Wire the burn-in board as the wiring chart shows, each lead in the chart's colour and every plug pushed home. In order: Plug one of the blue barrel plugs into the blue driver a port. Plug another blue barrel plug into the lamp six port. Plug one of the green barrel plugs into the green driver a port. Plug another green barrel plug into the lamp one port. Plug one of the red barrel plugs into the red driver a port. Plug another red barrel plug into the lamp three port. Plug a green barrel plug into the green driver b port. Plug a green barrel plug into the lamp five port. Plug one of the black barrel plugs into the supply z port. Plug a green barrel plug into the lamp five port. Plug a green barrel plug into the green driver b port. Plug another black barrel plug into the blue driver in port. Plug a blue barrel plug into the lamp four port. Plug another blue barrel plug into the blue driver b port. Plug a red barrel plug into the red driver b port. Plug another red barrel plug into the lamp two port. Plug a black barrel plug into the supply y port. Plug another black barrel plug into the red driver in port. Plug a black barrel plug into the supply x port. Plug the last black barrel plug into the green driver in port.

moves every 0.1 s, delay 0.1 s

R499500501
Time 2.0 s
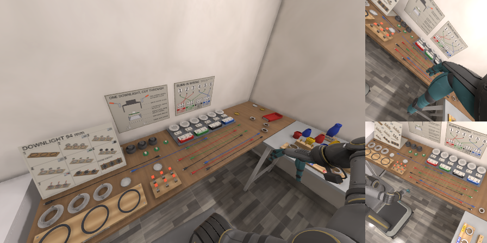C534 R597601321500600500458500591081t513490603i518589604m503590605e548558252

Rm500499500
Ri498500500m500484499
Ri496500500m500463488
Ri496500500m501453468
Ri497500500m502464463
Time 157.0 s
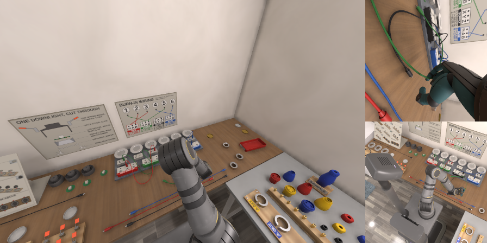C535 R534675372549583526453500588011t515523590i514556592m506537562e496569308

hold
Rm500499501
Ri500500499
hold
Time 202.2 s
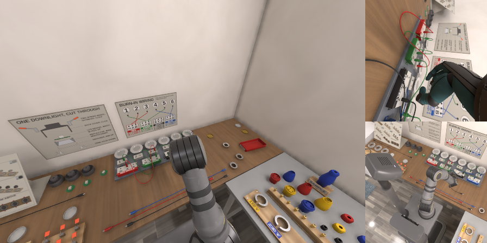C535 R489658384503569572402488517011t514523591i514557591m505537562e503563304

R551506490491524500500
R550511489491524500500
R549515490491525500500
R547521490491525499500
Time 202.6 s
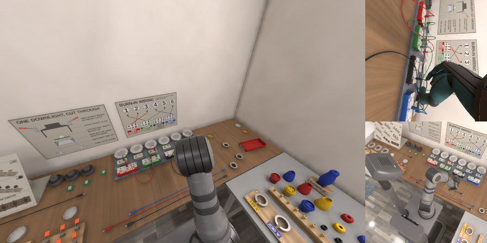C535 R505659381520576562410490542011t514523591i514557591m505537562e506560301

R544526490491524499500
R539532491491524499500
R534537492491523500500
R526539494493518500500
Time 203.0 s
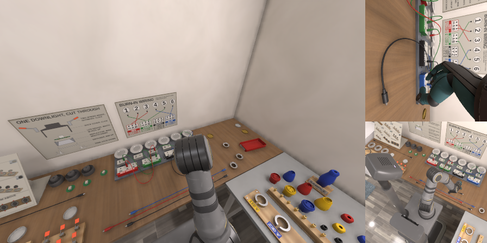C535 R520667377535581547424495565011t514523591i514557591m505537562e505562304

R518538495496512500500
R511532497
R506526498
R503516500
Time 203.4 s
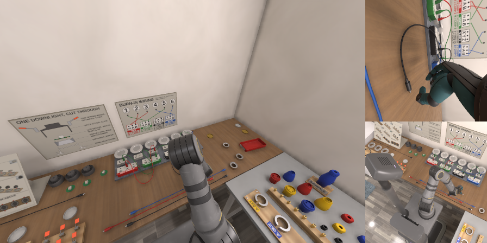C535 R527679375542584536435500576011t514523591i514557591m505537562e501570312

R501509500
hold
R500501500
hold
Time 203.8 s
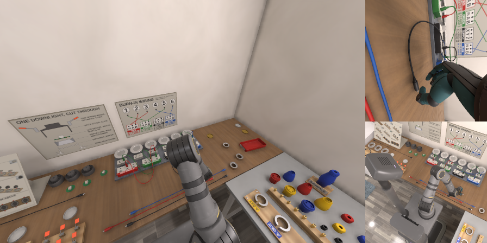C535 R528683375542584535436500577011t514523591i514557591m505537562e499573315

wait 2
R500491501
R500483501
R500475501
R500474500
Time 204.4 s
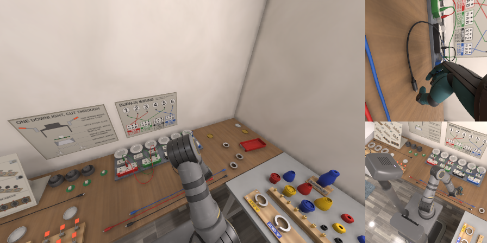C535 R528681375542584536436499577011t514523591i514557591m505537562e500572314

R500476500
R500480500
R500487500
R501493500
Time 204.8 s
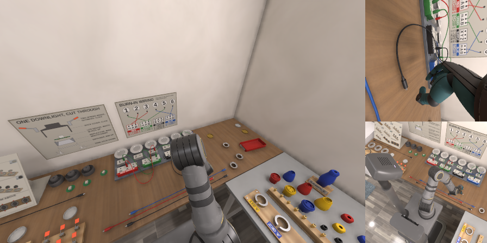C535 R527674375542584536436500577011t514523591i514557591m505537562e503565308

hold
hold
hold
R501513501499504500500
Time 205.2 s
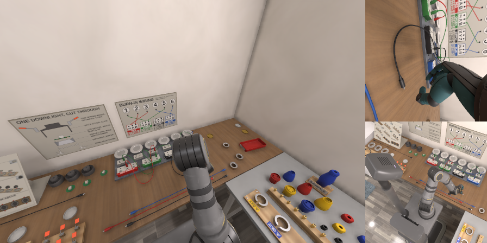C535 R528672375542584535436500577011t514523591i514557591m505537562e504564306

R501528500499508500500
R501540500499511500500e469535527
R501543500500512500500
R501536500500509500500
